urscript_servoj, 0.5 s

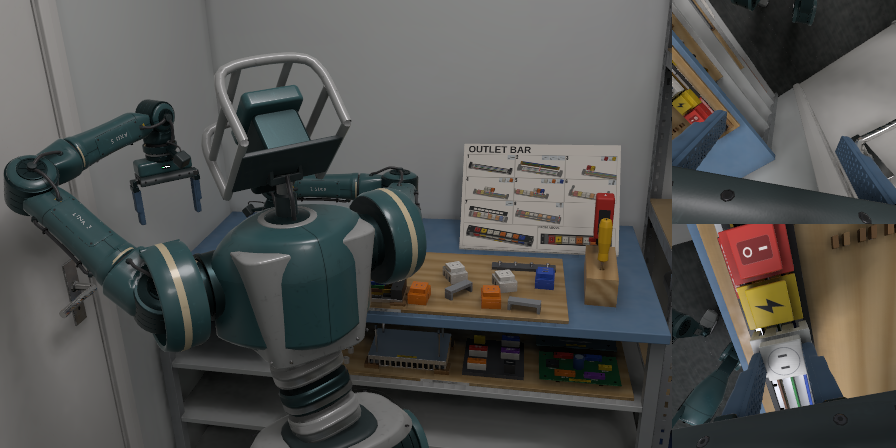R joints 85 40 -84 95 -94 93 9, 487 -177 84, 0 0 -100, 73 -69 0, 37. L joints 128 30 -97 96 -56 98 -113, 404 103 315, 0 0 -100, 0 100 0, 110. Torso joints 385. Base. Camera -1005 458 836, 82 -44 -38, -49 -87 -6
servoj([1.4770, 0.6935, -1.4678, 1.6635, -1.6370, 1.6243, 0.1506]) # right
rq_move(170) # right
servoj([2.2333, 0.5265, -1.7005, 1.6819, -0.9803, 1.7154, -1.9801]) # left
rq_move(0) # left
set_torso([0.385])
set_base([0.000, 0.000, 0.0000])

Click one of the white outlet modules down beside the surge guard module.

servoj([1.4675, 0.6878, -1.4715, 1.6611, -1.6458, 1.6142, 0.1455]) # right
rq_move(193) # right
set_base([0.000, 0.000, 0.0004])
